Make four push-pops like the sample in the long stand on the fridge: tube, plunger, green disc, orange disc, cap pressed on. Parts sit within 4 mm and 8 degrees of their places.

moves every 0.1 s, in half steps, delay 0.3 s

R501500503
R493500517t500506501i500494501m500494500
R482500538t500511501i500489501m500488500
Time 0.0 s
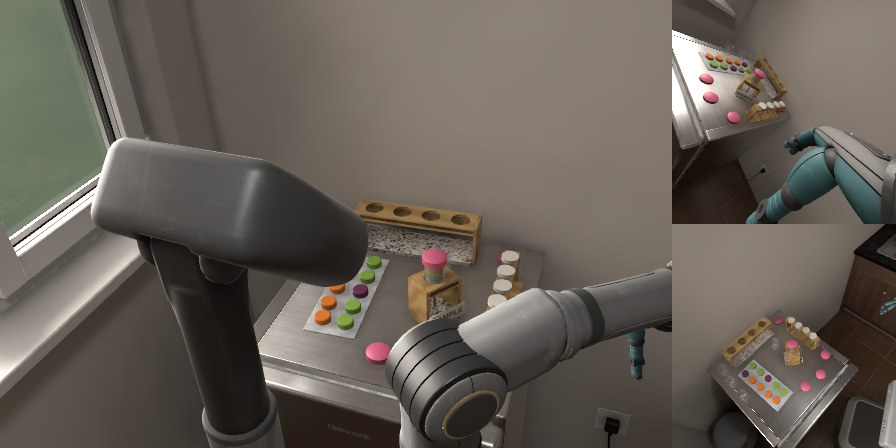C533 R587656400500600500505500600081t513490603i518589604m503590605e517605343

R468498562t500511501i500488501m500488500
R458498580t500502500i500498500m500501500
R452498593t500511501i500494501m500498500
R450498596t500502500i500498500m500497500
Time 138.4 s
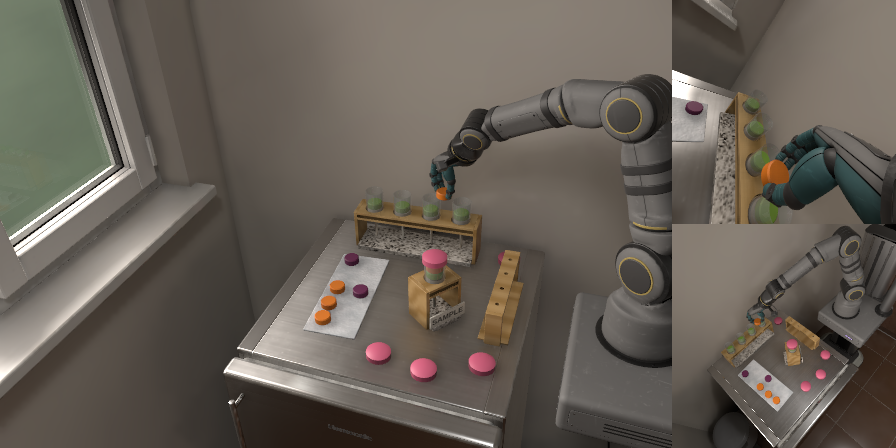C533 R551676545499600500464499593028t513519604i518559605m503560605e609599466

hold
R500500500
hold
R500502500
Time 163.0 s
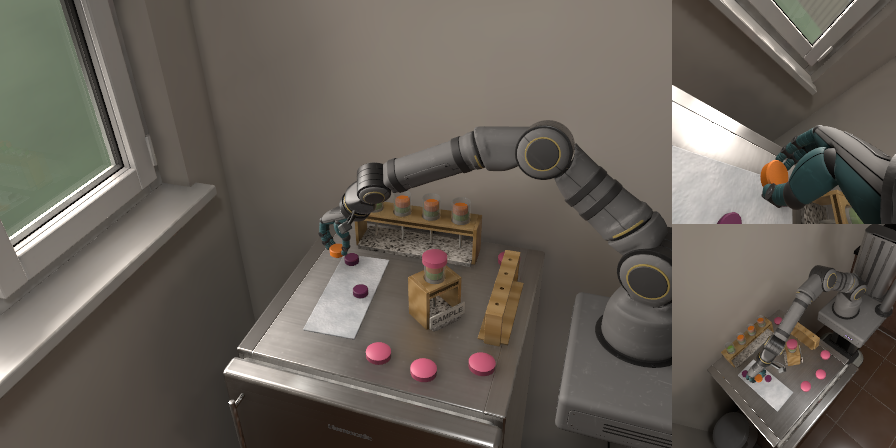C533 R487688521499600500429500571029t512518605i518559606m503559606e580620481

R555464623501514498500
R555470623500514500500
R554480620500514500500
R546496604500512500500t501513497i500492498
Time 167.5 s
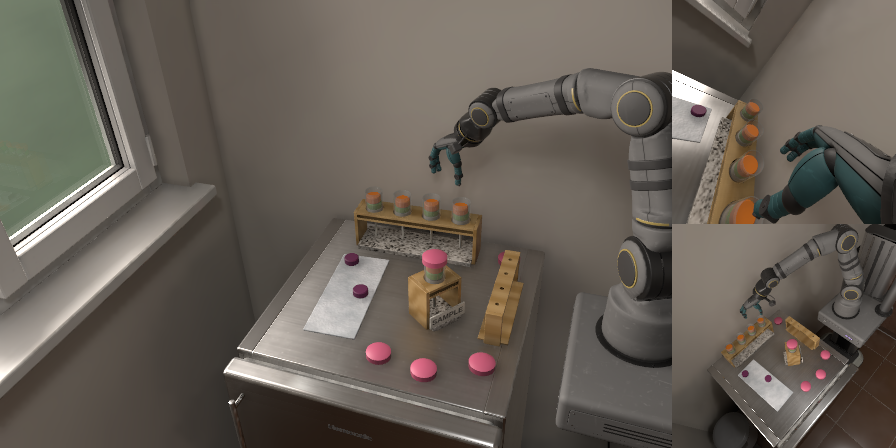C533 R553670547499600501447499585061t512502605i518576605m503576605e615599467

R591580463498504499500
R580594471498504499500
R567604477
R552614487498504499500
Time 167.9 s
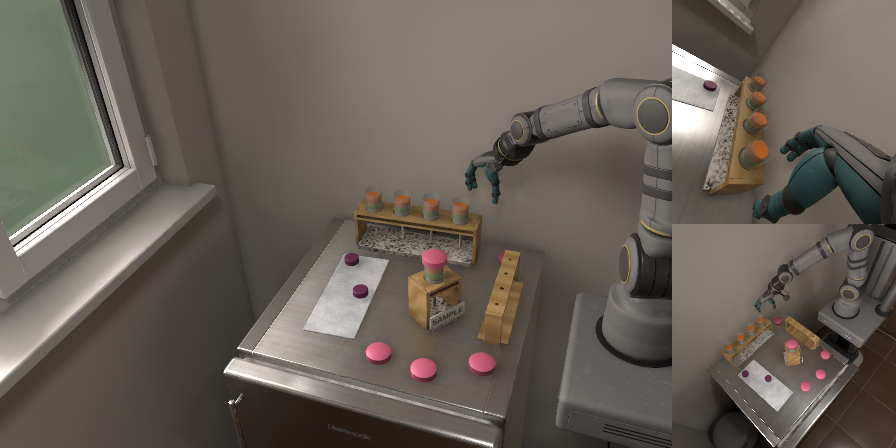C533 R571681539499600500449499586061t512502605i518576605m503576605e616596456

R539616493
R525604496501504498500
R513584498
R503550499
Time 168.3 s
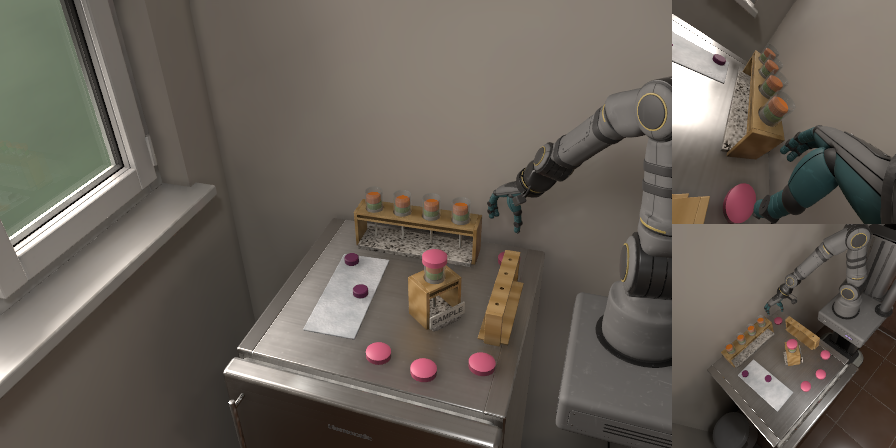C533 R581700536500600500451500587061t512502605i518576605m503576605e620598464

R498524499500500500500
hold
R498500499
hold
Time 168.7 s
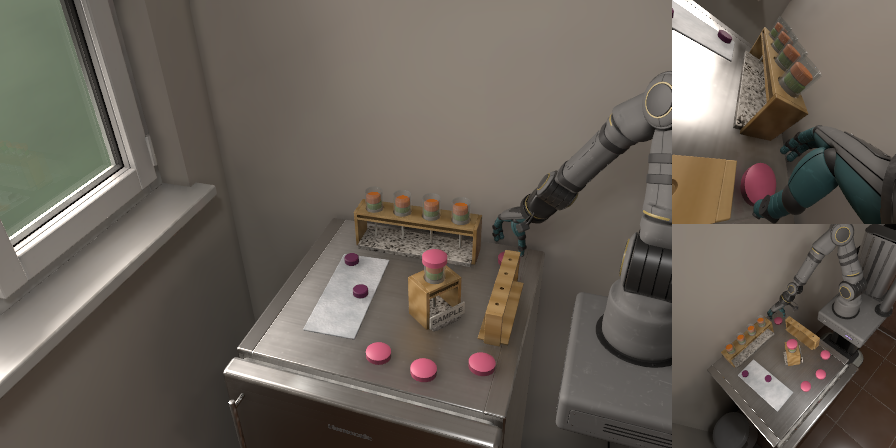C533 R583711536500600500452500587061t512502605i518576605m503576605e628603476

R499504502500498500500
R499520502500488500500
R499538502500480500500
R499546502500480500500
R502540501
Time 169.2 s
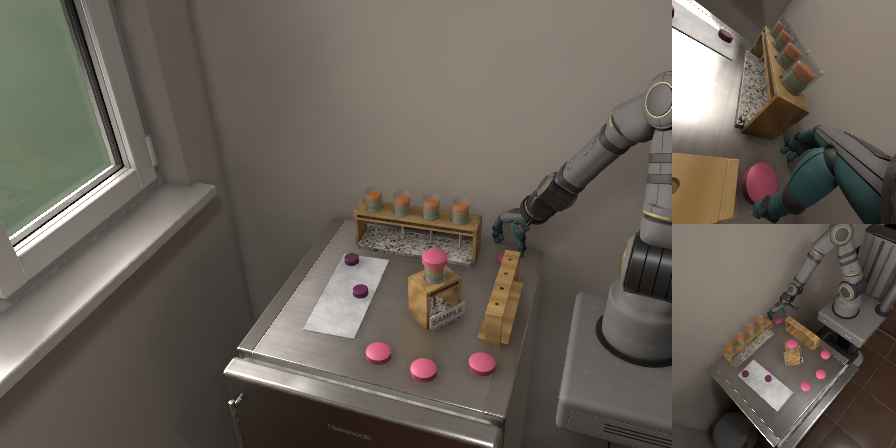C533 R583711536500600500451500587061t512502605i518576605m503576605e629603477

R500524500
hold
hold
hold
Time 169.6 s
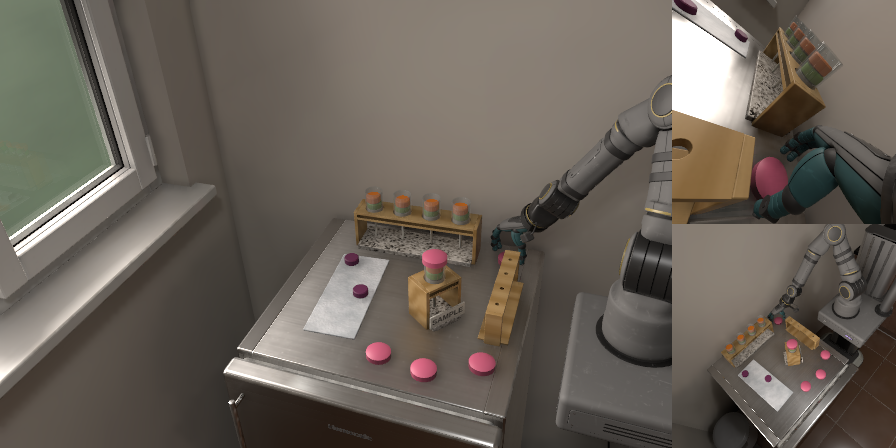C533 R583718536500600500443500582061t512502605i518576605m503576605e635609485

R497500501t500501500i500497500m501497500
R497502501t500503500i500495500m501495500
hold
Rt500504500i500495500m500495500
Ri500495500m500495500
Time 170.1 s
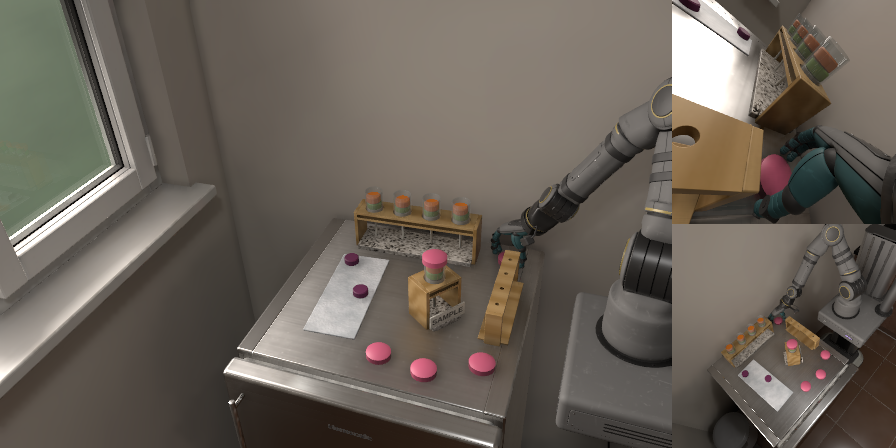C533 R583719536500600500443500582058t512503605i518574605m504574605e635609485

Rt500503500i500495500m500495500
Rt500503500i500495500m500495500
R499496502t500504500i500495500m500495500
R500476500500502500500t500499500i500495500m500495500
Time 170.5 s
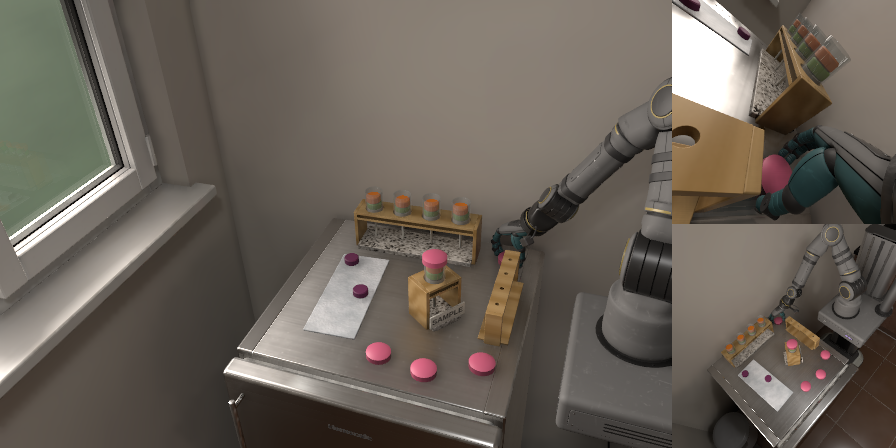C533 R583719536500600500443500582049t512506605i518568605m504568605e635610485

R497448501499502502500t500503500i500498500m500499500
R491410499497506505500t501513499i500494499m500497499
R485384498496508507500t502523497i499490498m500495498
R472370500495510509500t502524496i499488497m500493497
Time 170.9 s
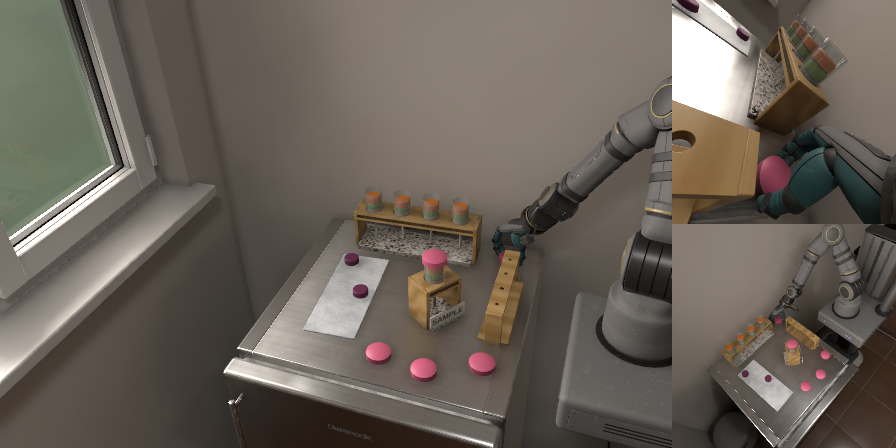C533 R583716536500600500443500582046t512506605i518564606m504564606e634607482

R460370502495510509500t501524496i499485497m500490498
R443376510492510509500m500490498
R429384521492510509500
R416402536492510509500
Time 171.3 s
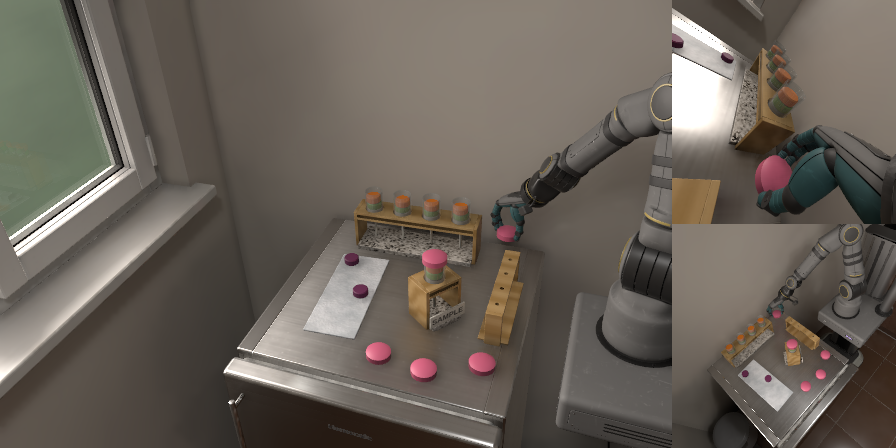C533 R579695536495600498448499585042t513510605i518564605m503565605e622598462

R412424550494512510500
R420464553497512510500
R438500547498510508500
R462516529
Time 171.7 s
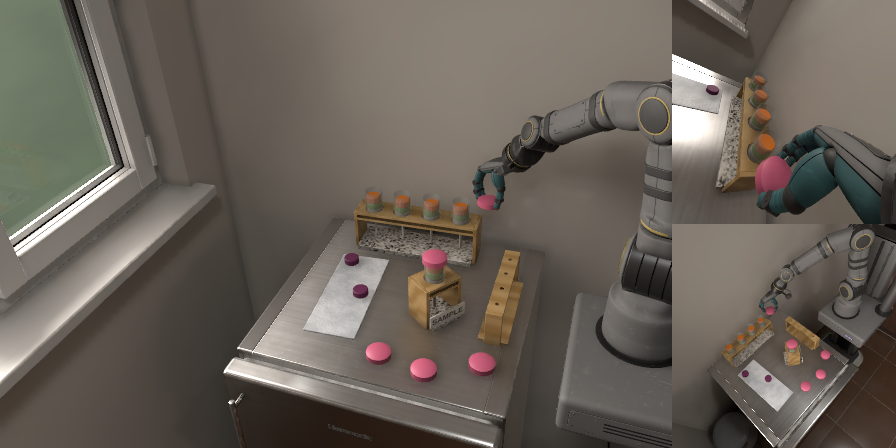C533 R565677541490599494453500588042t513509605i518563605m503564605e618597459

hold
hold
hold
hold
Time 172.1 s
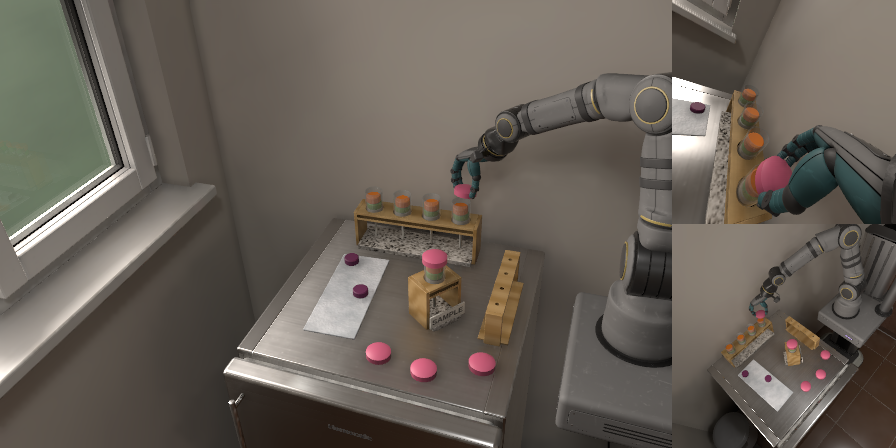C533 R557677547486599493456500590042t513509605i518563605m503564605e619599469

hold
R495500504
R491504507501500498500
R492520505
R496536502
R496534500
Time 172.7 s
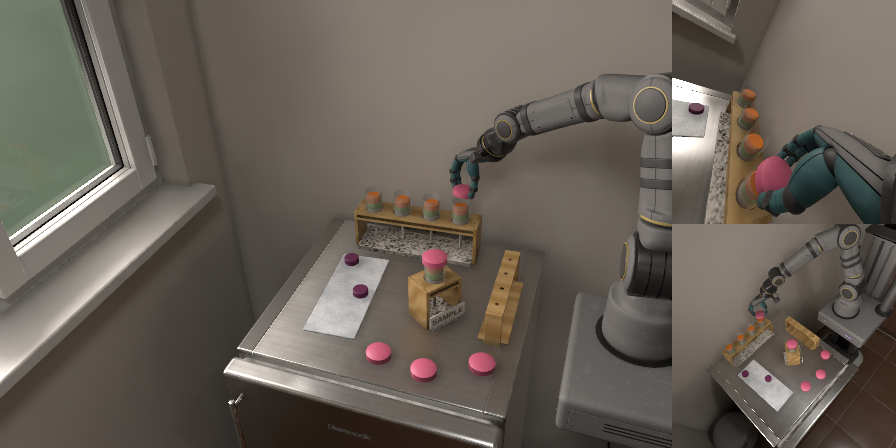C533 R557677547486599494457499590042t513509605i518563605m503564605e619600470

R492522498501500498500
R492510498505500491500
R495508497507500483500
R497506498510500478500
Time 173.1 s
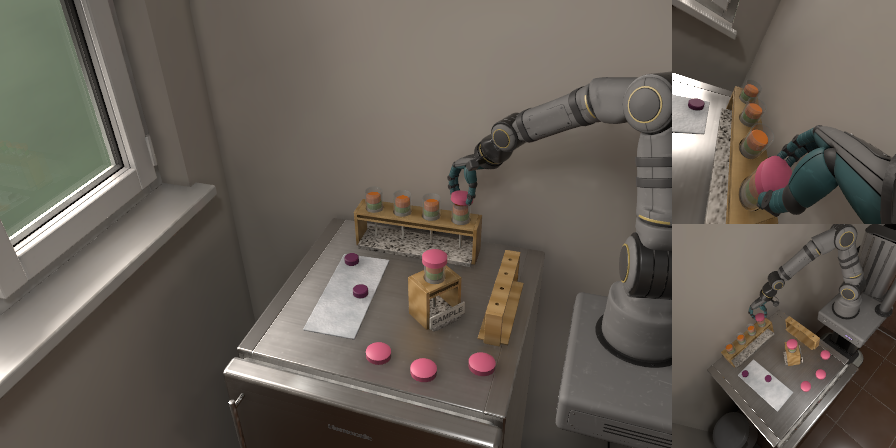C533 R556682547487599494456500590042t513509605i518563605m503564605e618601473

R496506500510500478500
R497504501509500485500
hold
R500500500t500523496
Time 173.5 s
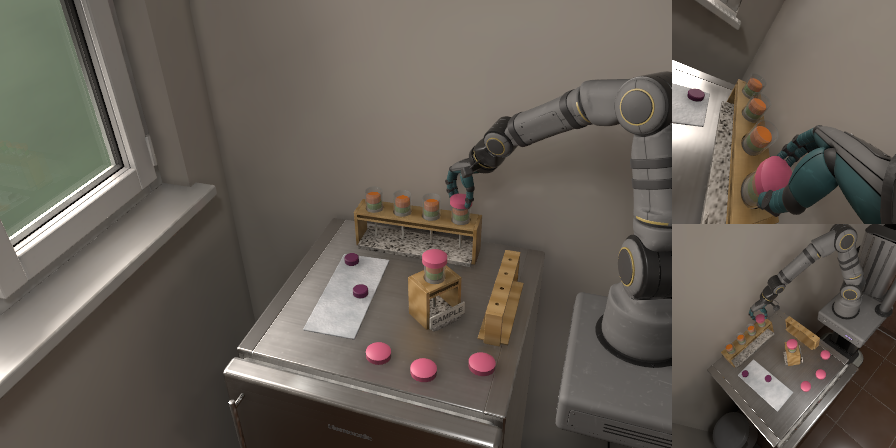C533 R555684547497600499456500590042t513509605i518563605m503564605e614600471

hold
hold
R499502502t500512499i500492499m501495499
Rt501500500i500500501m500499500
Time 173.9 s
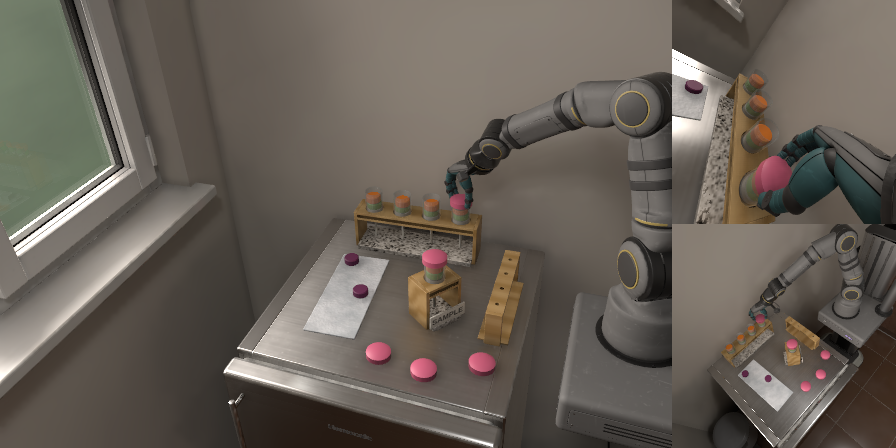C533 R555684547501600501456499590042t512509605i518563605m503564605e613600471

Rt501499500i500501500m500501500
R500502500t501499500i500502500m500502500
Rt500499500i500502499m500503500
R498498499t500498500i500503500m500503500
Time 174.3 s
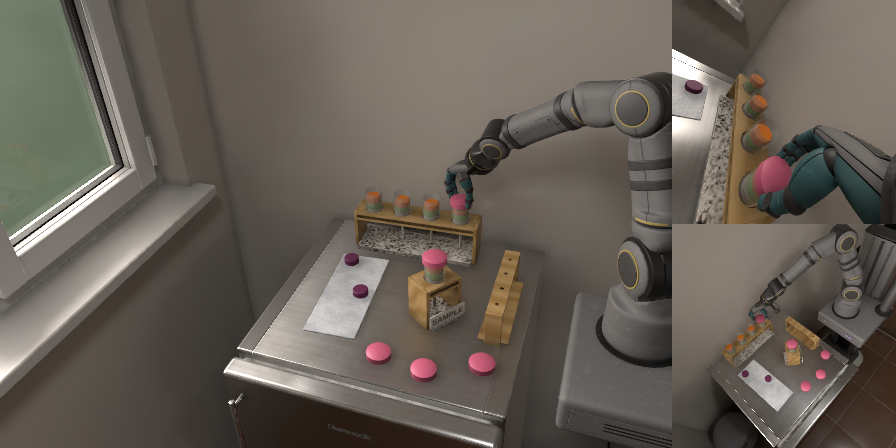C533 R555684547501600501456499590045t512507604i518564606m503565606e613600471

R496478500500498500500t500493500i500510500m500509500
R488458493500494500500t500494500i500510500m500509500
R461454472500484500500t500498500
R429464447498474499500
